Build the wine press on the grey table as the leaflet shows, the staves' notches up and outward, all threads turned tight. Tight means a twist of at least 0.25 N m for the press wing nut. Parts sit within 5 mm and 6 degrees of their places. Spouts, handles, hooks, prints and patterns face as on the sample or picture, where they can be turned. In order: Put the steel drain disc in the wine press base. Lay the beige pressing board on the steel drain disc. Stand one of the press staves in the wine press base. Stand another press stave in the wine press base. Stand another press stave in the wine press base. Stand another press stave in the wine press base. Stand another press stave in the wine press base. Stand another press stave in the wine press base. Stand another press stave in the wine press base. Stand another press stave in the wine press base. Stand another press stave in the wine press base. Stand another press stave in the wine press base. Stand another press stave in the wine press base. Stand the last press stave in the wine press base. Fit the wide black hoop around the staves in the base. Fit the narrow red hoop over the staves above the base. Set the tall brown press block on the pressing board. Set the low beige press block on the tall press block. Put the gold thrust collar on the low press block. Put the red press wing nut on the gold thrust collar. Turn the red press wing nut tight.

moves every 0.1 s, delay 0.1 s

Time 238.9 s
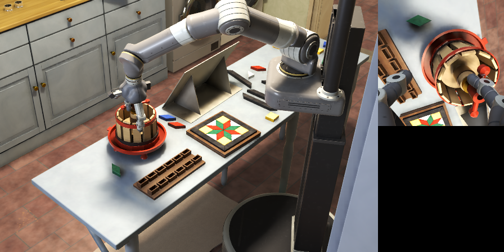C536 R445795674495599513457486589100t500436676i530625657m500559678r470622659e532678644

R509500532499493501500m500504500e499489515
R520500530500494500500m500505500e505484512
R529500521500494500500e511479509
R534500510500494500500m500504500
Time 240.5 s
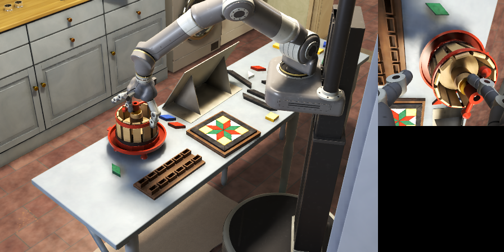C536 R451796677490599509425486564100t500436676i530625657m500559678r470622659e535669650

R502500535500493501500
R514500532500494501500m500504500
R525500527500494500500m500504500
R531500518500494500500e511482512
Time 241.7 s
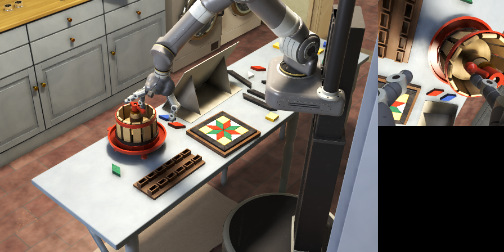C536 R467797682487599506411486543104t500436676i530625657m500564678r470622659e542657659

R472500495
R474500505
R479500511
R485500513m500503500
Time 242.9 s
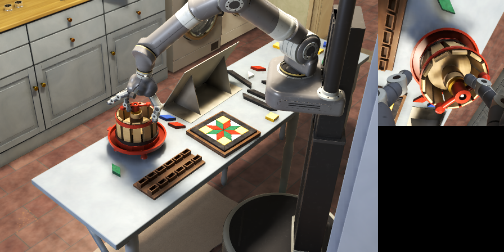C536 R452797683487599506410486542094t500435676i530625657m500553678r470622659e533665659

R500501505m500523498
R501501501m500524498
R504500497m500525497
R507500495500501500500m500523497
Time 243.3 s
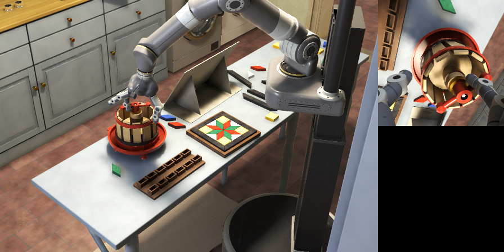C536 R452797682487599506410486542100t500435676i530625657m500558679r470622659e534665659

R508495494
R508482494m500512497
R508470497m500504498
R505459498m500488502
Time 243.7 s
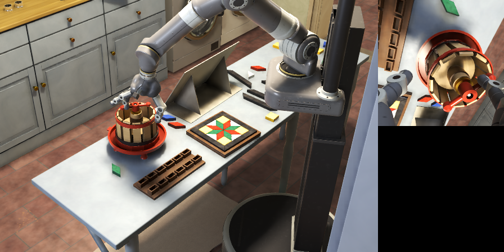C536 R455794680487599506411486543120t500436676i530625657m500579676r470622659e538662657

R501457500m500484503e520483500
R500465500t500499500m500486502
R500478500m500492501
R500490500
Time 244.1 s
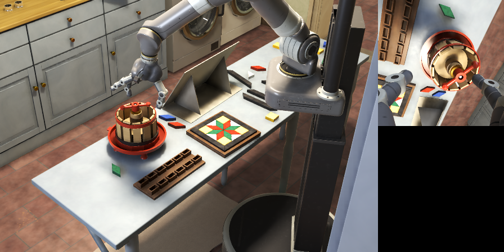C536 R457777679487599506411486543107t500436676i530625657m500566678r470622659e546654658

hold
hold
hold
hold
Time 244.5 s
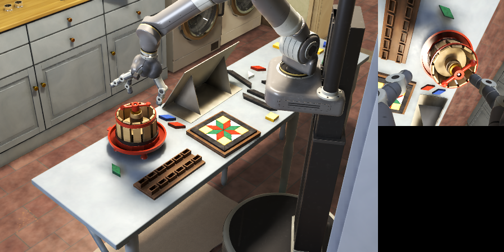C536 R457775679487599506411486543104t500435676i530625657m500563678r470622659e547653658

hold
hold
hold
hold
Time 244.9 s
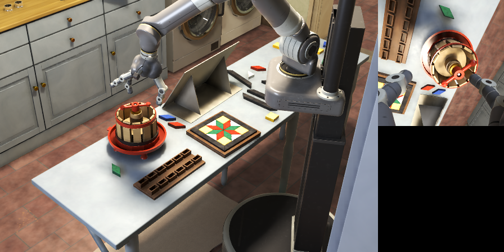C536 R457775679488599506411486543104t500436676i530625657m500563678r470622659e547653658

hold
hold
hold
hold
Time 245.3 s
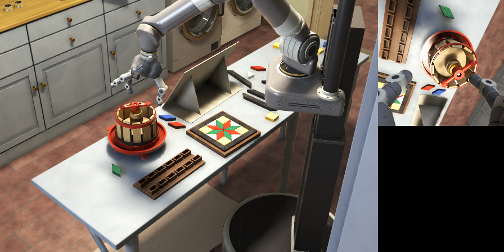C536 R457775679488599506411486543104t500436676i530625657m500563678r470622659e547653658

done
